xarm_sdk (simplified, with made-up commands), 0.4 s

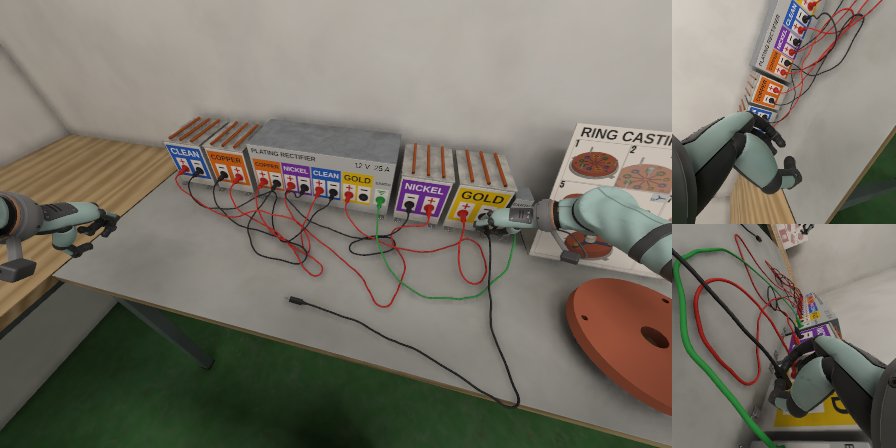R 605 -356 48, 41 8 -91, 27 94 21, 2, tips 14 28 91, 17 48 91, 5 38 52. L 473 414 161, 11 28 -96, -93 36 0, 8, tips 15 -25 90, 15 -55 91, 6 -36 62. Base. Head 0 34. Camera 185 0 505, 70 0 -72, 0 -100 0
right.set_servo_cartesian([604.7, -356.5, 48.2, 167.1, 21.2, 159.1])
right.set_gripper_position(24)
right.move_thumb(14.1, 28.1, 90.7)
right.move_index(17.2, 47.6, 91.3)
right.move_middle(5.3, 38.3, 51.9)
left.set_servo_cartesian([473.2, 413.9, 161.4, 180.0, 17.2, -111.3])
left.set_gripper_position(87)
left.move_thumb(14.6, -24.6, 90.3)
left.move_index(14.5, -54.8, 91.5)
left.move_middle(5.7, -36.0, 61.9)
base.move(0.0, 0.0, 0.0)
head.move(0.0, 34.4)

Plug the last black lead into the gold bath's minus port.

right.set_servo_cartesian([619.3, -360.6, 47.8, 167.3, 21.5, 159.1])
right.set_gripper_position(0)
right.move_thumb(15.2, 35.0, 87.7)
right.move_index(16.8, 41.2, 87.3)
right.move_middle(5.3, 38.3, 52.0)
left.set_servo_cartesian([472.9, 413.8, 161.5, 180.0, 17.1, -111.3])
left.set_gripper_position(85)
left.move_thumb(14.8, -24.2, 90.2)
left.move_index(14.4, -54.9, 91.6)
left.move_middle(5.7, -36.0, 62.0)
base.move(0.1, 0.0, 0.0)
